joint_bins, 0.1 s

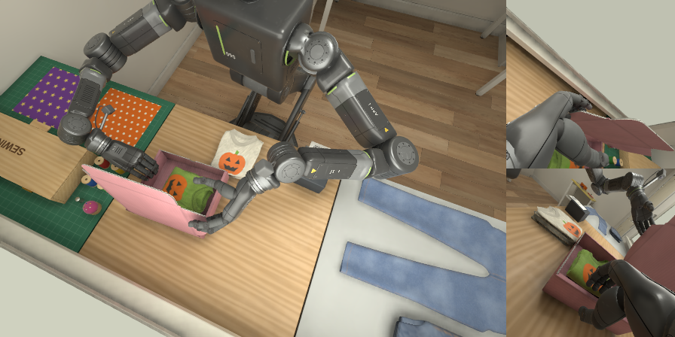R joints 74 37 -65 78 115 -74 -73, 520 -105 70, 1 23 -97, -23 95 22, 37, tips 15 21 124, 21 73 126, 4 73 125, -12 74 122, -28 76 109. L joints 56 65 -40 125 51 -45 131, 537 174 263, 41 -89 -19, -83 -45 34, 83, tips 15 2 124, 21 -96 126, 4 -96 125, -12 -99 122, -28 -93 108. Torso joints 207. Base. Camera 565 353 779, -30 -21 -93, -54 84 -1

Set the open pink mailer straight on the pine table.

127 128 128 127 128 128 127 100 128 128 128 128 128 128 128 128 128 128 128 128 128 128 128 128 128 128 128 128 128 128 219 128 128 128 128 128 128 128 128 128 128 128 128 127 127 127 128 128 128 128
